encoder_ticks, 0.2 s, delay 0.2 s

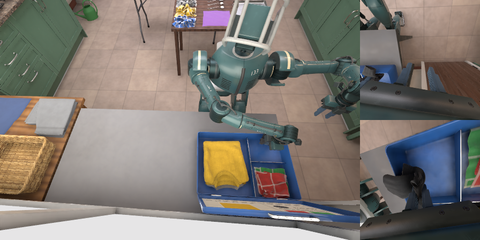R joints 94 -18 -93 58 106 -91 -15, 395 169 864, -19 0 -98, 98 0 -19, 10. L joints 99 97 -71 124 -74 113 -165, 277 418 973, 1 -2 -100, 25 97 -1, 41. Torso joints 279. Base. Camera 723 -242 1725, -46 -7 -89, -7 100 -5
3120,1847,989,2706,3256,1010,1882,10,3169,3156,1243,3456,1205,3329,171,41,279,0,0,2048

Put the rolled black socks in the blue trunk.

3102,1843,959,2702,3257,1037,1879,5,3171,3154,1245,3455,1207,3333,172,41,277,0,0,2048
